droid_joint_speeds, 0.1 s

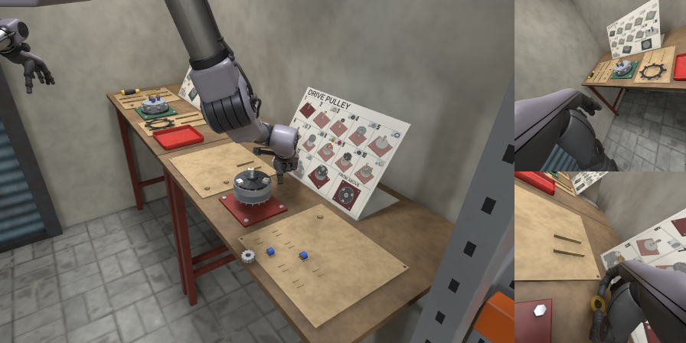R joints 1 18 60 28 -25 -12, 417 -444 10, 0 -1 -100, 100 -8 0, 12, tips 15 26 109, 22 63 109, 5 44 65, -12 41 58, -27 39 53. L joints 21 21 80 23 -65 -4, 592 424 260, 0 0 -100, -100 0 0, 96, tips 15 12 123, 26 -105 124, 5 -106 125, -16 -106 122, -40 -102 103. Torso joints 742. Base. Camera -541 -424 594, 86 5 -50, 6 -100 0

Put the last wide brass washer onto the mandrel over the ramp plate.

[0.00, 0.00, 0.00, 0.00, 0.00, 0.00, 1.00, 0.000, 0.000, 0.000, 0.000, 0.000, 0.000, 0.000, 0.000, 0.000, -0.001, 0.010, -0.012, 0.000, 0.000, 0.000, 0.00, 0.00, 0.00, 0.00, 0.00, 0.00, 0.00, 0.000, 0.000, 0.000, 0.000, 0.000, 0.000, 0.000, 0.000, 0.000, 0.000, 0.000, 0.000, 0.000, 0.000, 0.000, 0.000, 0.000, 0.000, 0.00]
